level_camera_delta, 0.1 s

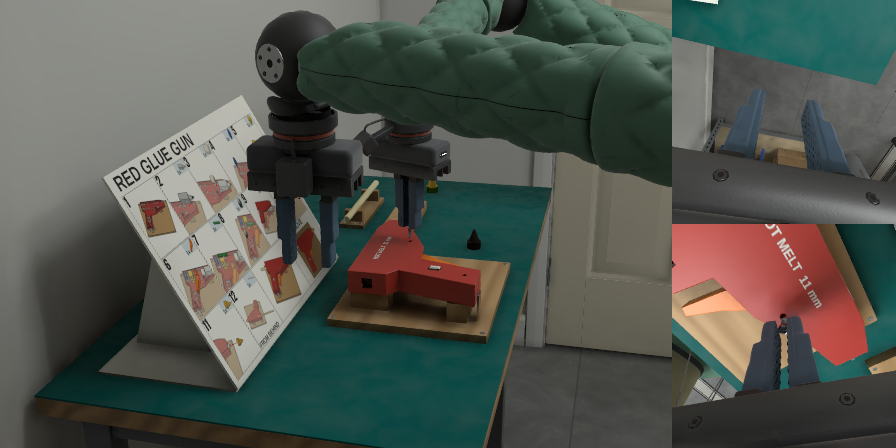R 93 485 1281, 1 100 0, -80 0 61, 8. L -40 381 914, 0 100 0, 96 0 -28, 32. Base. Camera 594, -1 36 93, 100 3 0

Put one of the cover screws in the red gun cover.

R500505500500500500492 L500500500 B500500500
